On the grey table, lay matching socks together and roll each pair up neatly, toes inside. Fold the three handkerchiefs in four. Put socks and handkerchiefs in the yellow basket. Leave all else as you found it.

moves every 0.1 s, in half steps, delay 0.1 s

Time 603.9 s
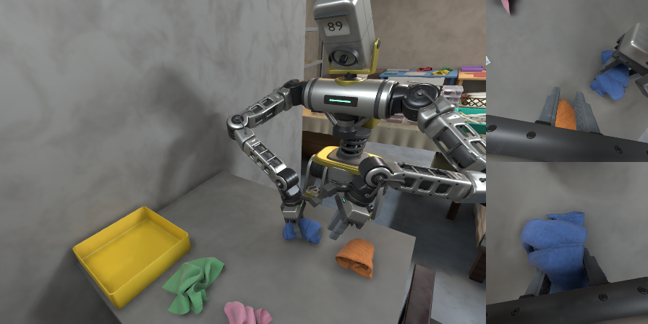C527 R541655408523597487457498410042e490572468 L553626375463593506515500599024e645588365

R500502500500500500497
hold
R500500500500500500497
hold
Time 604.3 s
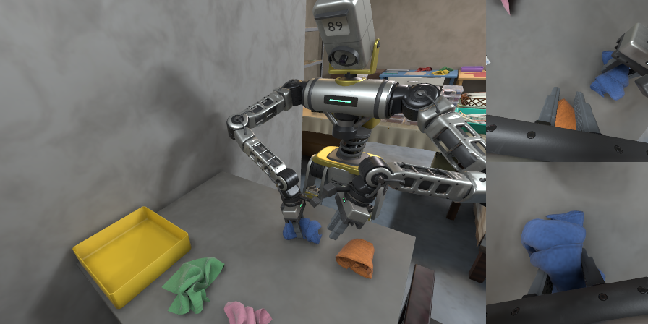C527 R541655407523597487457498410037e490572468 L553626375463593506515500599024e645588365

R498500498500500500497
hold
R498500498500500500497
R498500498
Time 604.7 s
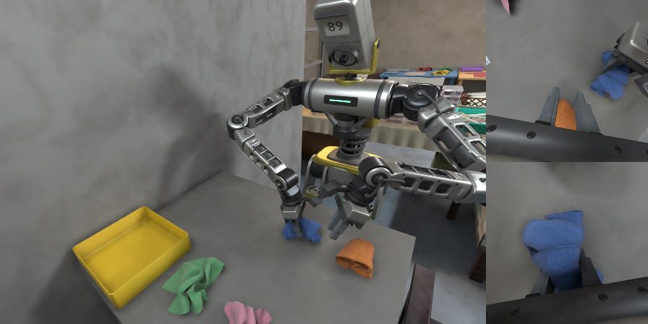C527 R540655407523597487457498410031e490572468 L553626375463593506515500599024e645588365

R498500498500500500497
R500500498
R500500496500500500497
hold
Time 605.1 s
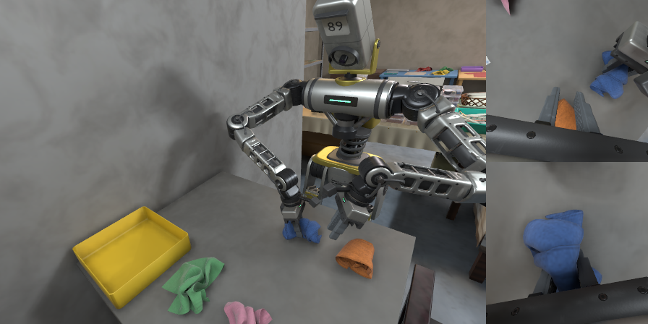C527 R540655407523597487457498410027e490572468 L553626375463593506515500599024e645588365

R498500498500500500497
hold
R498500498500500500497
hold
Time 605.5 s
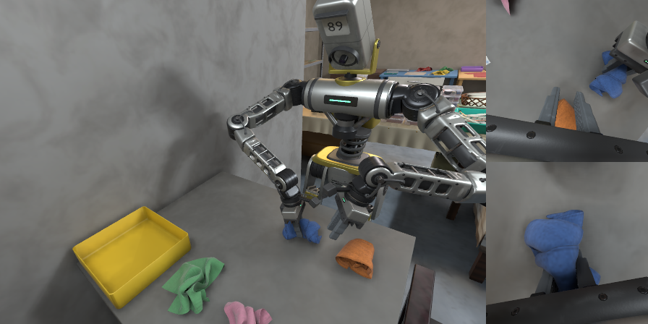C527 R540655406523597487457498410022e490572467 L553626375463593506515500599024e645588365

R500500500500500500497
hold
R500500500500500500497
hold
R500502500500500500497
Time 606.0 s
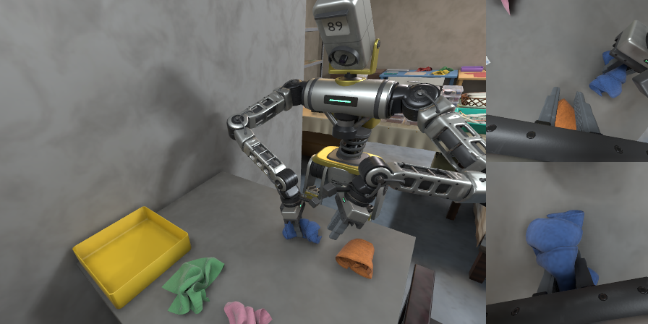C527 R540655406523597487457498410019e490572467 L553626375463593506515500599024e645588365

hold
R500502500500500500497
hold
hold
hold
R500500500
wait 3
R498490500498500502500e496486500
R496476502495502506500
R490456503489502511497
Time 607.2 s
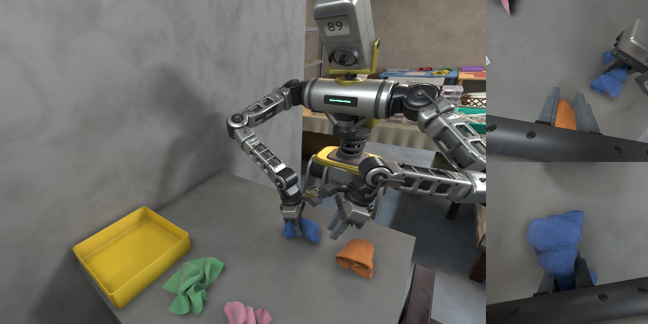C527 R539654406522597486457496410019e490571467 L553626375463593506515500599024e645588365

R483444506485504513500
R475448506483504514500
R469464507483504514497
R461474510485506513500
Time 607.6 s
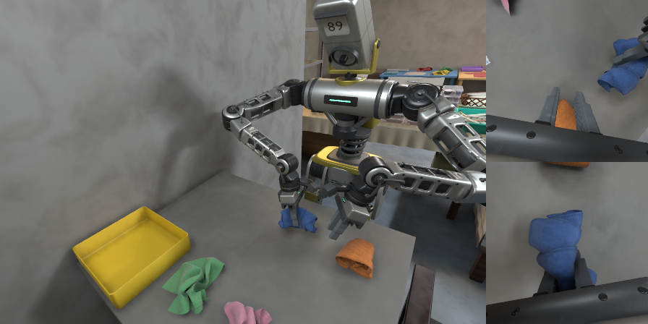C527 R535643407512596475456482412018e486564471 L553626375463593506515500599024e645588365

R452480513487506513500
R444482515487506513497
R438484516485506513500
R430486515485508513500e483486553
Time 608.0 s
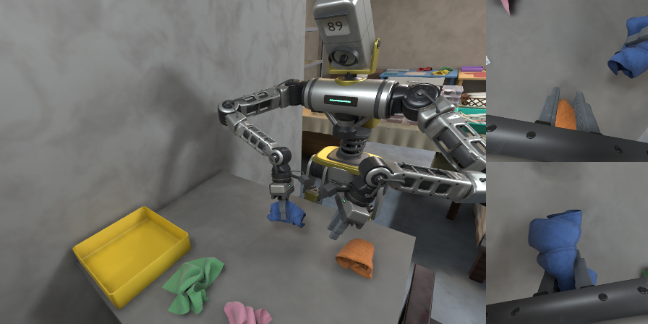C527 R526639410503594466454470416018e482561480 L553626375462593506515500599024e645588365

R428488515487508513500
R426490517487506513497
R426492517487506513500
R428496515485506513500
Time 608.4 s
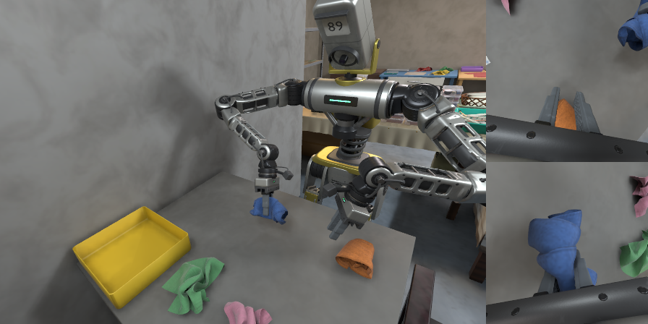C527 R509636414491589455454456423018e478558492 L553626375462593506515500599024e645588365

R431498511485506513500
R431500511487508513500
R429502509487508513497
R425504507487508513500
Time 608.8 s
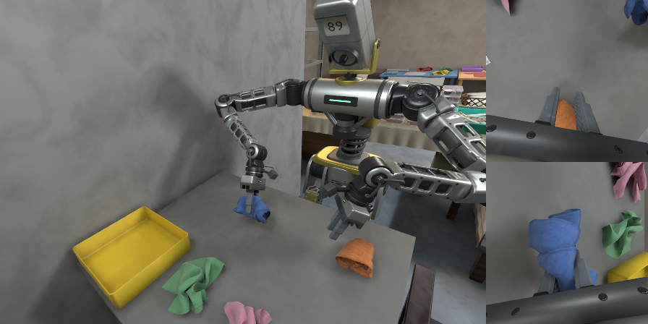C527 R494636416480582447455444431017e477559504 L553626375463593506515500599024e645588365

R421506504487510513500
R423508502486510515500
R425510503486508515500
R429512503485508513497
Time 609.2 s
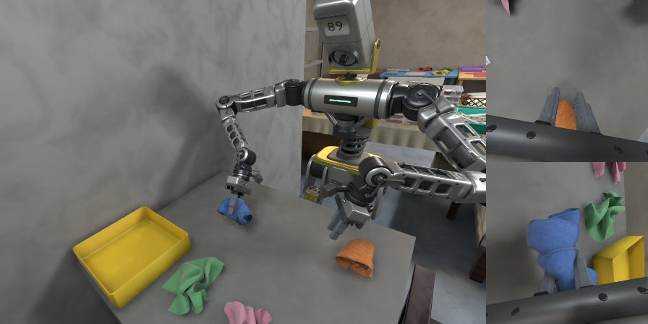C527 R478638417469574441457433439017e478562511 L553626375463593506515500599024e645588365

R435514506485508513500e505518515
R447518509487508513500e505520511
R459522510487508513500e509532515
R472534515491506509500
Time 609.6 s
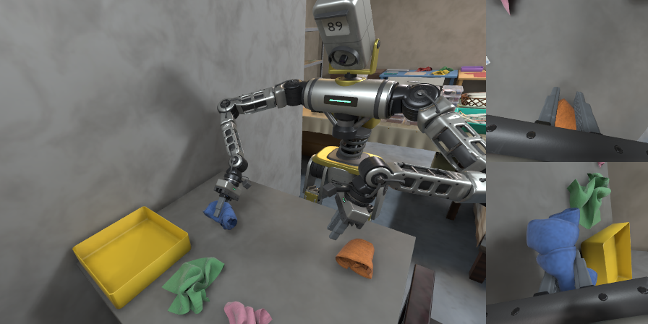C527 R465641418459565436460424449017e479566514 L553626375463593506515500599024e645588365

R484544519
R493540513
R499528508
R502514504
